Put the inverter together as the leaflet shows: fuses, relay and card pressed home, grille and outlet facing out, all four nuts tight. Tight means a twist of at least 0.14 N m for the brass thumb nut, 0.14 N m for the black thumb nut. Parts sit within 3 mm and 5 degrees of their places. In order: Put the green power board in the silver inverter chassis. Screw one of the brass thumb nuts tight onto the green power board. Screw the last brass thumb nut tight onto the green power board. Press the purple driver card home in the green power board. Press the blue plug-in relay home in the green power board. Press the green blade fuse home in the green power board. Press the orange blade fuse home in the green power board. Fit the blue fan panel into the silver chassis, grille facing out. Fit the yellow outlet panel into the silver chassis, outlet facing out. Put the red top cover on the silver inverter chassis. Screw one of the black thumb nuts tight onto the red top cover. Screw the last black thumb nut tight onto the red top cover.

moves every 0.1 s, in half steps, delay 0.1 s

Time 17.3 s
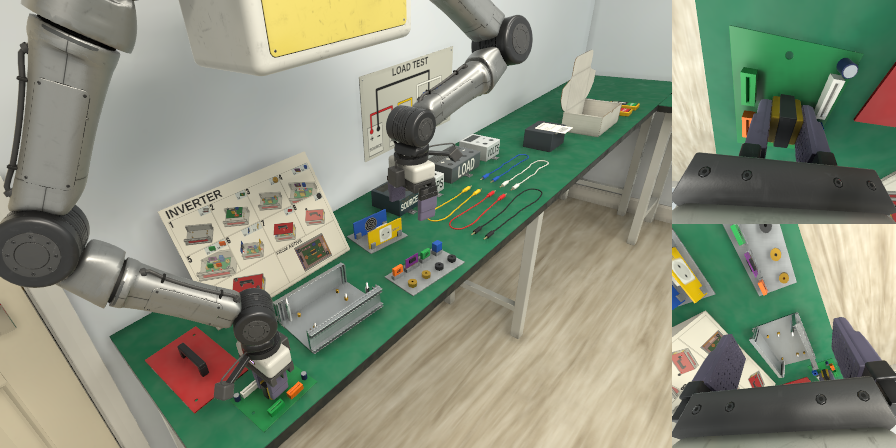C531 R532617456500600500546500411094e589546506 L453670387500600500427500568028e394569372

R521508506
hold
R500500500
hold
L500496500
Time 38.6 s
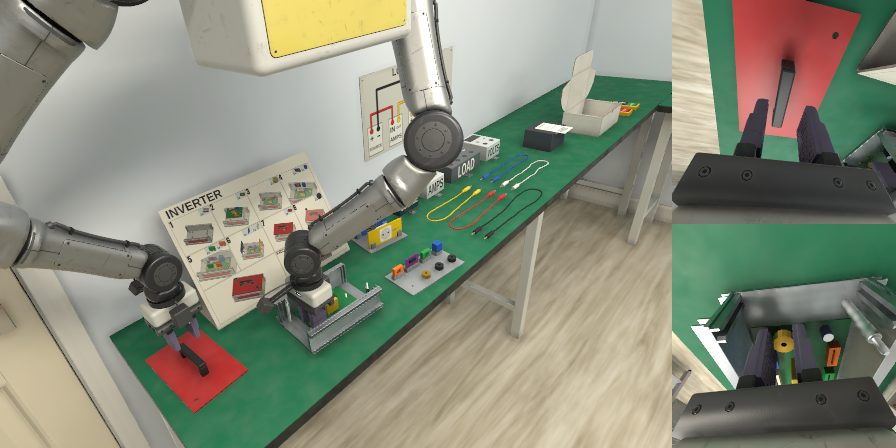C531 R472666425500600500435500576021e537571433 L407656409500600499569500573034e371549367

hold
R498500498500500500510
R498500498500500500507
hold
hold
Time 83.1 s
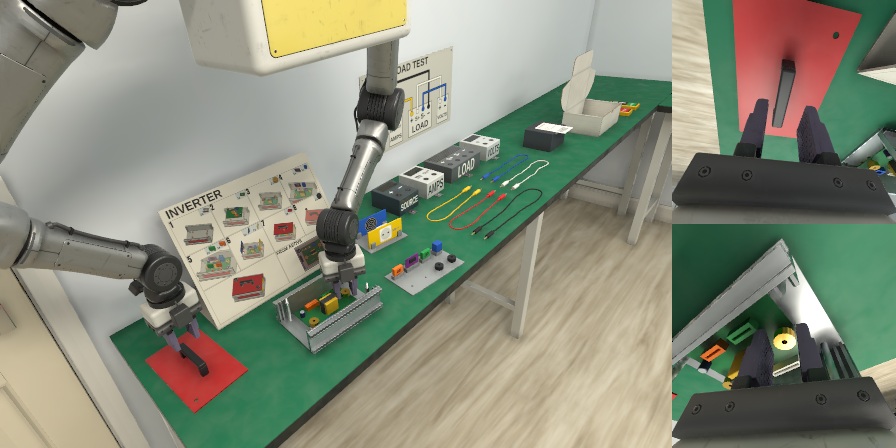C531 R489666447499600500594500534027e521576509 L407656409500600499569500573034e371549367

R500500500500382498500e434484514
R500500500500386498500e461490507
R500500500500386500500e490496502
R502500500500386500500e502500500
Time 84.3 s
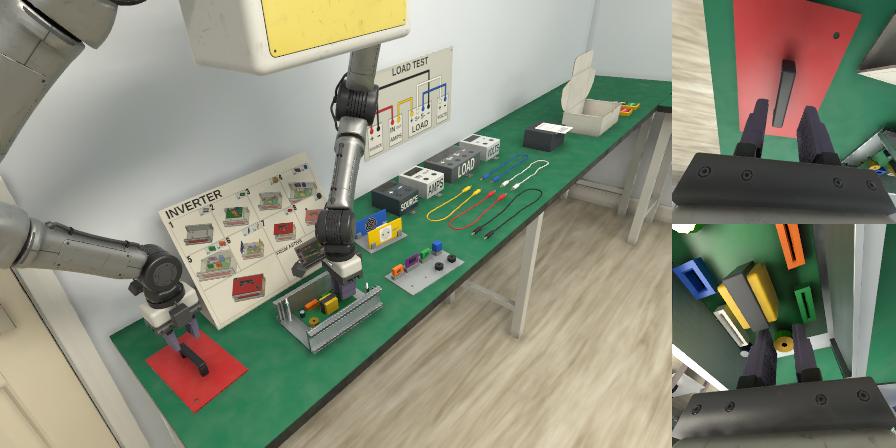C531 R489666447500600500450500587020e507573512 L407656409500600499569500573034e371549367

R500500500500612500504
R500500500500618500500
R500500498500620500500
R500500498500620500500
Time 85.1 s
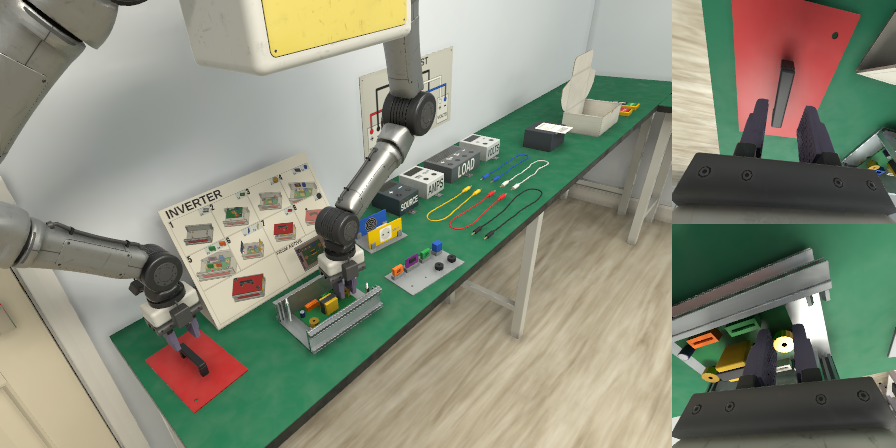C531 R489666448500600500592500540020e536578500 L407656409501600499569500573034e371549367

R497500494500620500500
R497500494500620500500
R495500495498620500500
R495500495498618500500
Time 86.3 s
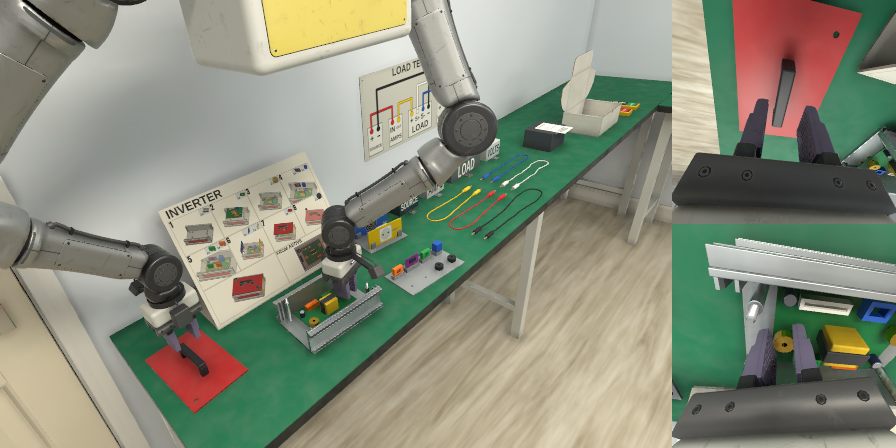C531 R490666447501600500438500422020e556573452 L407656409501600499569500573034e371549367

R492500501500620502500e468476406
R492500501502620502500e457474410
R494500503502620500500e455474425
R494500503500620500500e467484455
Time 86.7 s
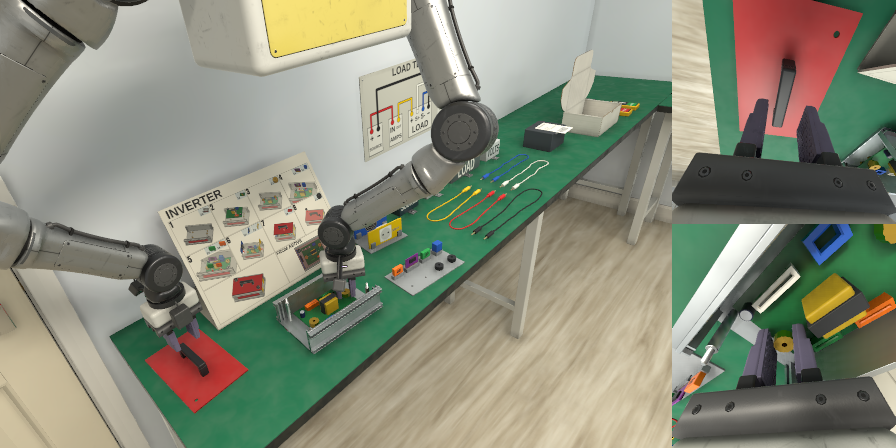C531 R490666447500600500400500499020e551568432 L407656408501600499569500573034e371549367

R496500503500620500500e487494484
R496500503500618500500e498500500
R498500502500618500500e500500502
R498500502502618500510e498500498
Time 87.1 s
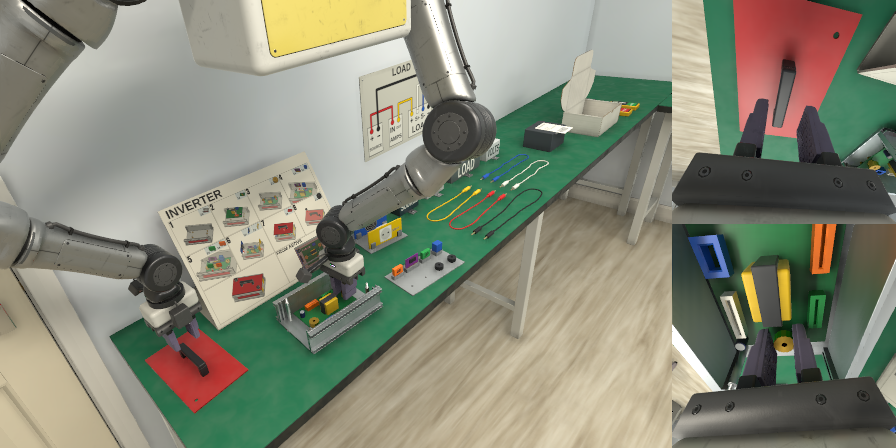C531 R489666447500600500436500577020e547566427 L407656409500600499569500573034e371549367

R498500500502584500507e498500498
R500498500500536500500
hold
hold
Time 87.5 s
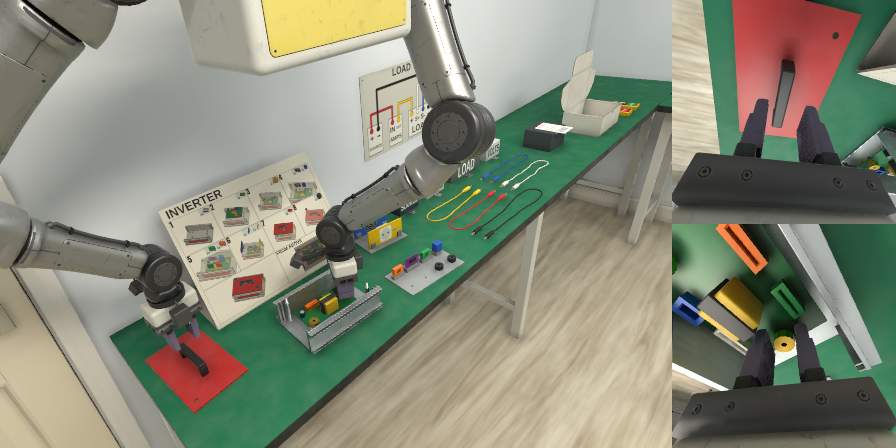C531 R489666448500600500480500598027e546565426 L407656409500600499569500573034e371549367

hold
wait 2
R500500500500462500500
R498500500500422500500
R500500502500396500500e543528579
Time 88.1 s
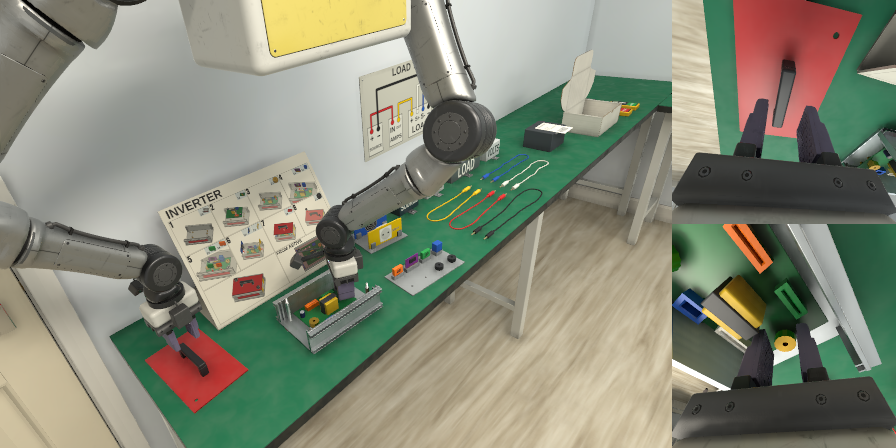C531 R489666447500600500469500595027e548566428 L406656408500600499569500573034e371549367

R500500500500386500500
R502500500500380500500
R500500500498380500500e520524598
R500500500498380500500
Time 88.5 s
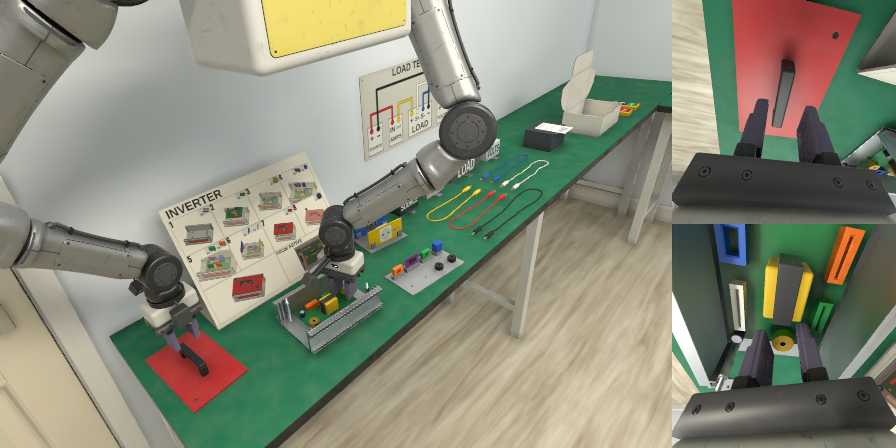C531 R489666447500600501409500542027e555572445 L407656409500600499569500573034e371549367

R500500502498380500500
R500500498498380500500e491516593
R500500500500380500500
R500502502500382500500
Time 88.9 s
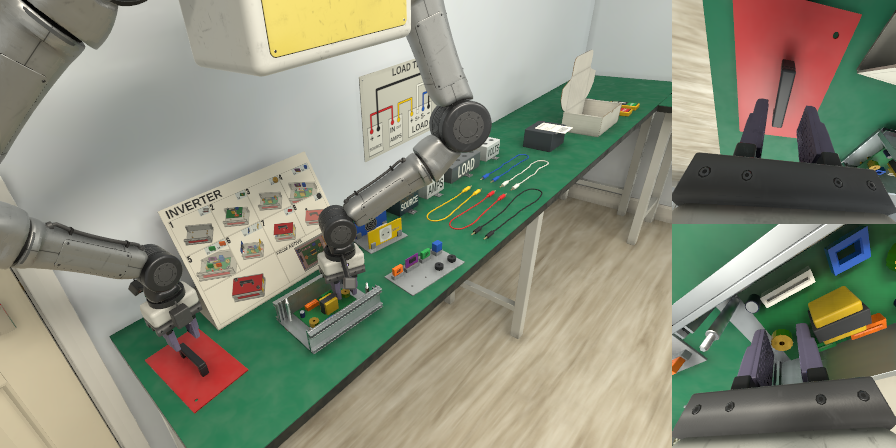C531 R489666447500600500411500455027e556576466 L407656409500600499569500573034e371549367

R500502500498382500500e470510581
R498500500500380500500
R498500502500380500500
R500500498500380498500
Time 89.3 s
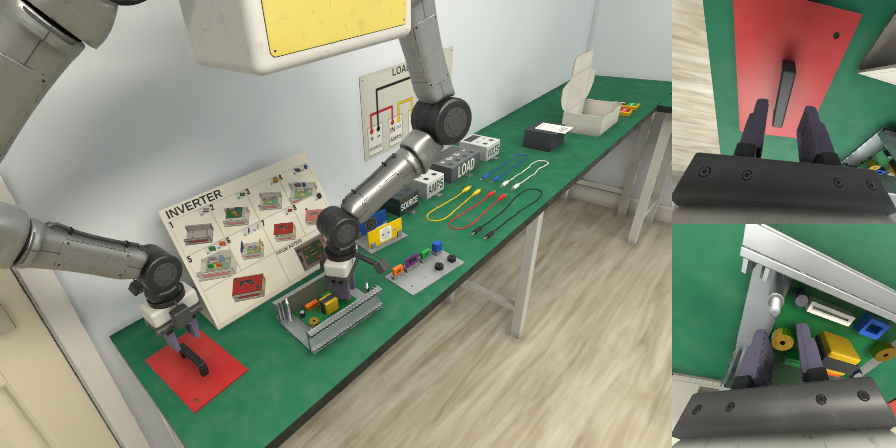C531 R489666448500600501479500402027e550578483 L407656409500600499569500573034e371549367

R500500500500380498500e449500566
R498500500498380500500
R498500500498382500500
R500500498500382500500e437494553
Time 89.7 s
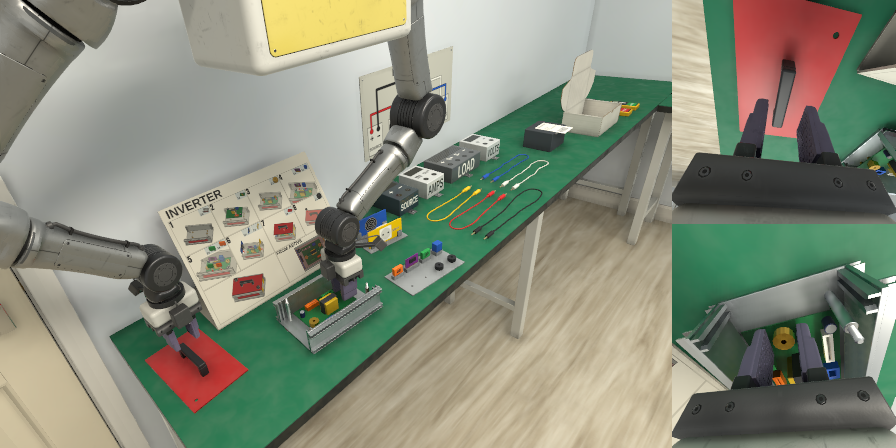C531 R489666448500600500564500423027e539578497 L407656409500600499569500573034e371549367

R500498498500380500500
R498500502500380500500
R500500500500380498500
R500500498500380498500
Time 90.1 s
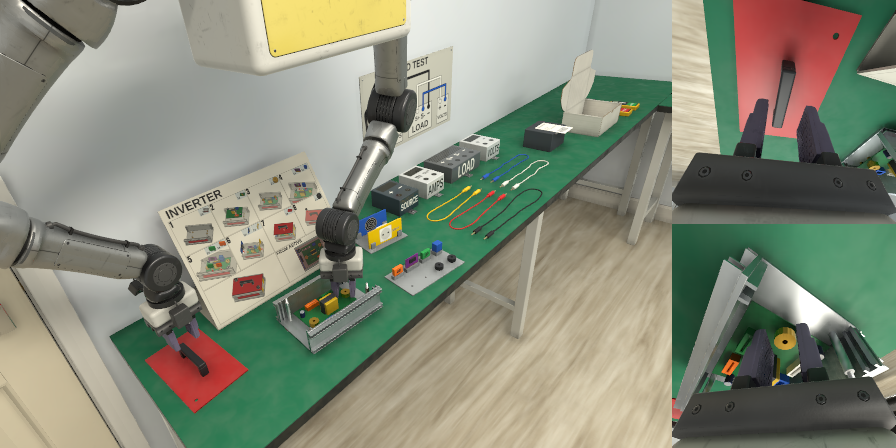C531 R489666448500600500600500501027e526576507 L407656409500600499569500573034e371549367

R498500500498380500500e413484526
R498500502500382500500e428484519
R498500502500386500500e461492507
R502500498500386498500e486496503
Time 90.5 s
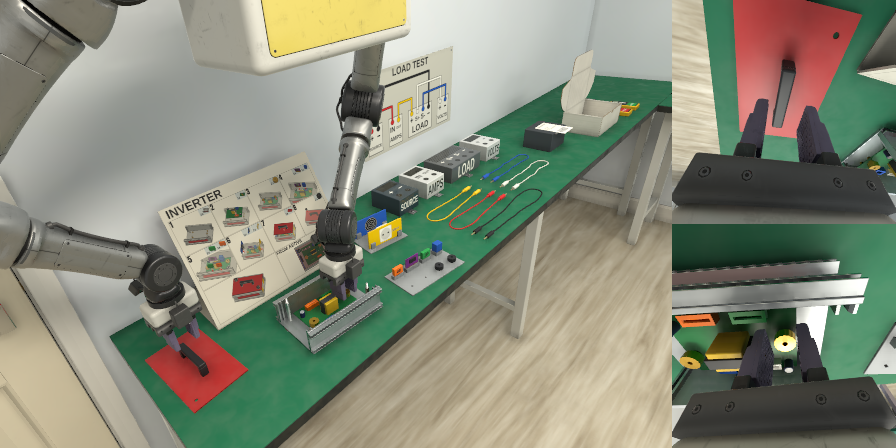C531 R489666448499600500561500579027e509573512 L406656409500600499569500573034e371549367

R502500498500386498500e500500500
R500498498500386500500e504500499
R500500500500388500487e500500500
R500500500500420500500e500500500
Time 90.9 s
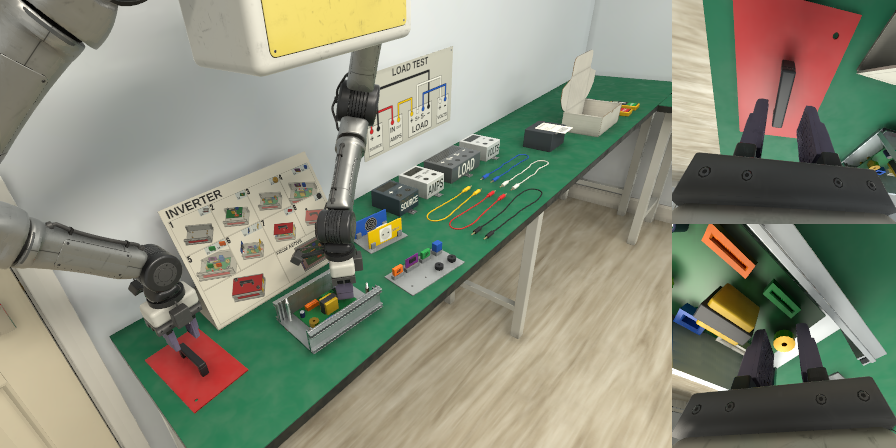C531 R489666448500600500481500598027e508573512 L407656409500600499569500573034e371549367

R498500500500464500500
hold
hold
hold
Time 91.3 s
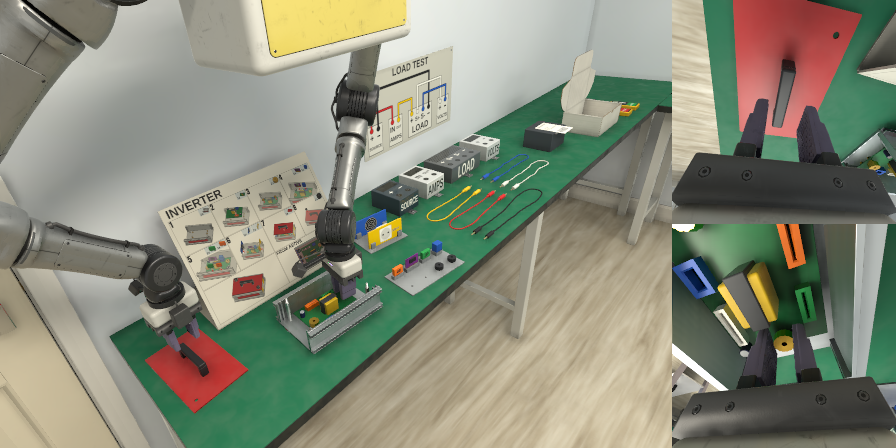C531 R489666447500600500447500585020e507573512 L407656409500600499569500573034e371549367

R500500500500502500494
R500500500500534500500
R500500500500580500500
R500500500500608500500
R500500498500614500500
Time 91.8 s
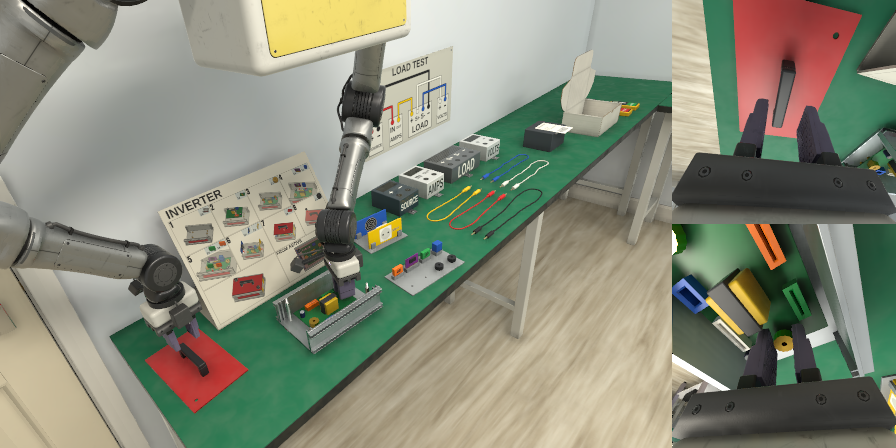C531 R489666448500600500473500596020e513574511 L407656409500600499569500573034e371549367

R500500498500616500500
R500500498500616500500
R499500496500616500500
R499500496500616500500
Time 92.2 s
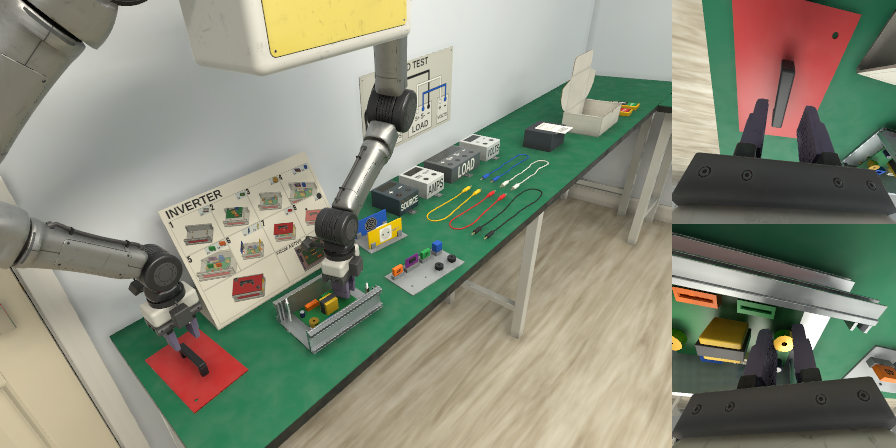C531 R489666448500600500555500584019e529577505 L407656409501600499569500573034e371549367

R499500496500616502500
R497500496500616502500
R497500494498616500500
R497500494498614500500
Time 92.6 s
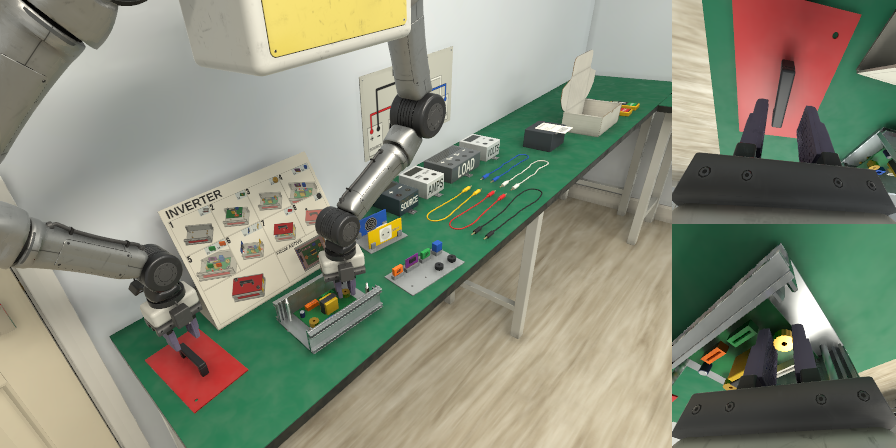C531 R490666448500600501599500513019e542578494 L407656409501600499569500573034e371549367

R495500495500616500500
R495500495500616500500
R495500495498616502500
R493500497498616502500
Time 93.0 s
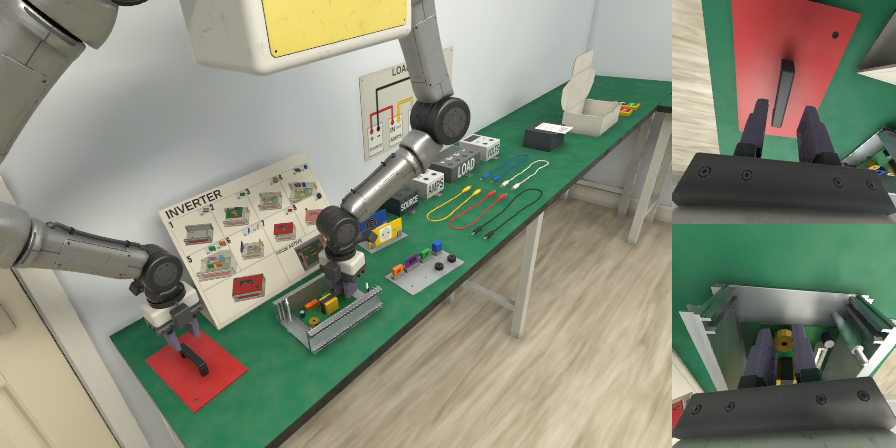C531 R490666448501600501574500433019e551578480 L407656409501600499569500573034e371549367

R493500497500616502500
R493500497500616502500
R493500497500614502500
R492500500500616500500
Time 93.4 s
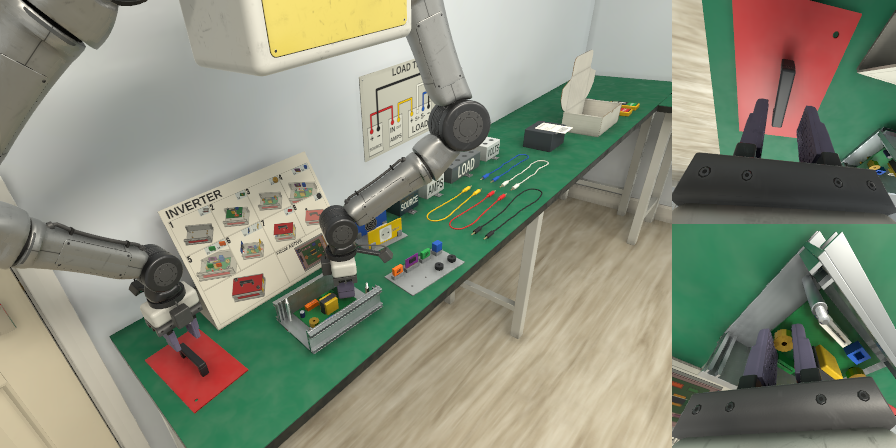C531 R490666448500600500498500400019e556575463 L407656409501600499569500573034e371549367

R492500500500616500500e488482415
R492500500500616502500e482480416
R492500501500616502500e474476413
R494500501500616502500e463474411
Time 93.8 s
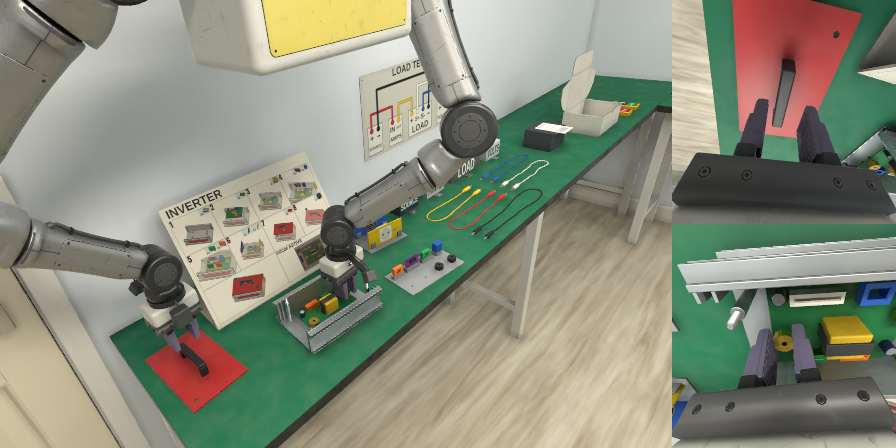C531 R490666447501600500423500436019e555571445 L407656409501600499569500573034e371549367

R494500501500616502500
R494500501500616500500e462480438
R496500501500616500500e481494477
R496500501500616500500e495498495
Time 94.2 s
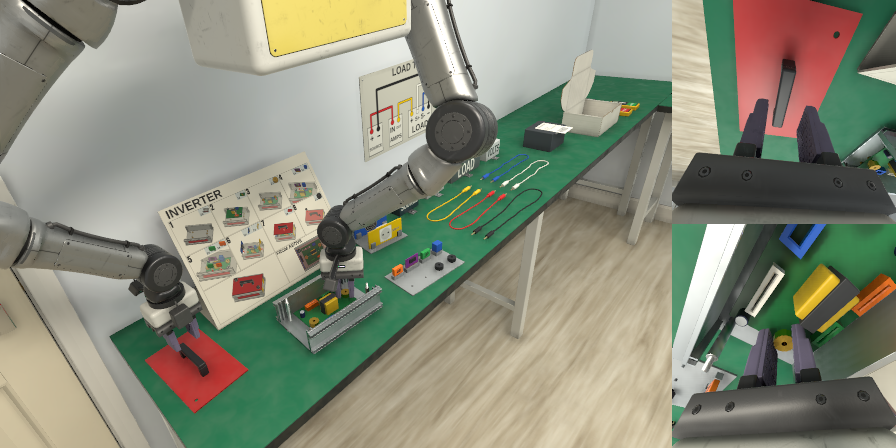C531 R490666447500600500401500516019e548566428 L407656408500600499569500573034e371549367

R496500501500616500500e495498497
R496500499500616500500e495500497
R496500501500584500500e497500496
R498500500500538500500
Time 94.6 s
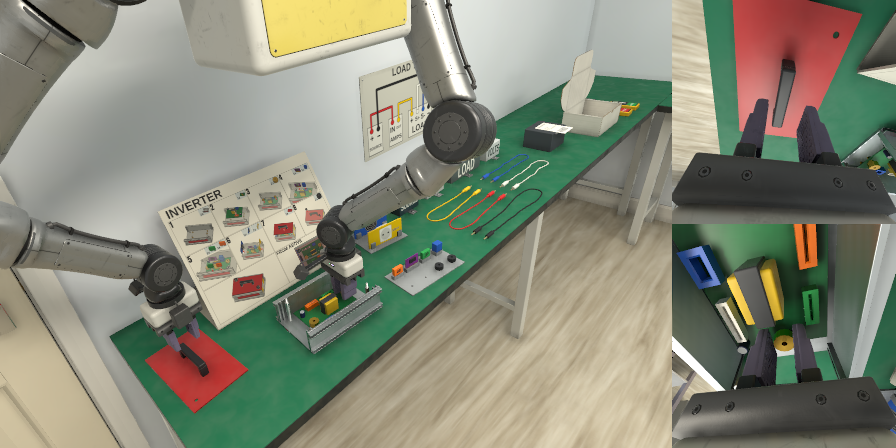C531 R489666447500600500447500585020e547566427 L407656409500600499569500573034e371549367

hold
R500500500
hold
R500500500500516500500e503500506
